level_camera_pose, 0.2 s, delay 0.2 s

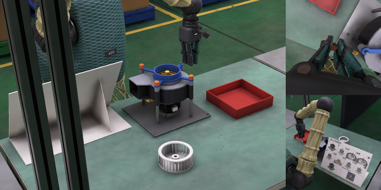R 157 819 1757, -1 100 0, -76 -1 -65, 14. Base. Camera 987, -2 49 87, 100 4 0
R539705689499600500424499435014 B500500500

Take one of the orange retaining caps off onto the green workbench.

R543728696500600500423500436008
